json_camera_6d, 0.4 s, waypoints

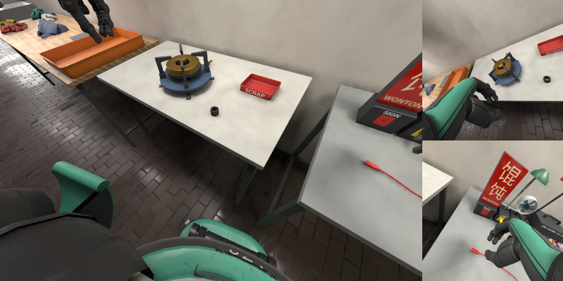R 476 8 315, 3 50 87, 77 -57 30, 19, tips 15 30 125, 23 64 125, 6 63 125, -10 40 66, -21 39 60. L -241 -236 306, 6 59 81, -9 81 -58, 19, tips 15 -29 124, 24 -63 125, 6 -64 125, -10 -40 66, -21 -39 59. Base. Head 21 46. Camera 435, -6 -58 -81
{"right": {"position": [0.476, 0.008, 0.315], "rotation": [-0.642, -0.653, 0.401, 0.766, -0.569, 0.300], "gripper": 0.019, "thumb": [0.015, 0.030, 0.125], "index": [0.023, 0.064, 0.125], "middle": [0.006, 0.063, 0.125], "ring": [-0.010, 0.040, 0.066], "little": [-0.021, 0.039, 0.060]}, "left": {"position": [-0.241, -0.236, 0.306], "rotation": [0.994, 0.038, -0.104, -0.091, 0.810, -0.580], "gripper": 0.019, "thumb": [0.015, -0.029, 0.124], "index": [0.024, -0.063, 0.125], "middle": [0.006, -0.064, 0.125], "ring": [-0.010, -0.040, 0.066], "little": [-0.021, -0.039, 0.059]}, "base": [0.000, 0.000, 0.000], "head": [0.371, 0.800]}

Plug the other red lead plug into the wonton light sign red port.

{"right": {"position": [0.479, 0.029, 0.347], "rotation": [-0.649, -0.648, 0.400, 0.760, -0.576, 0.300], "gripper": 0.019, "thumb": [0.015, 0.030, 0.124], "index": [0.023, 0.063, 0.124], "middle": [0.006, 0.063, 0.125], "ring": [-0.010, 0.040, 0.066], "little": [-0.021, 0.039, 0.059]}, "left": {"position": [-0.239, -0.215, 0.338], "rotation": [0.994, 0.036, -0.105, -0.091, 0.811, -0.578], "gripper": 0.019, "thumb": [0.015, -0.029, 0.124], "index": [0.024, -0.063, 0.125], "middle": [0.006, -0.064, 0.125], "ring": [-0.010, -0.040, 0.066], "little": [-0.021, -0.040, 0.059]}, "base": [0.000, 0.000, 0.000], "head": [0.357, 0.801]}
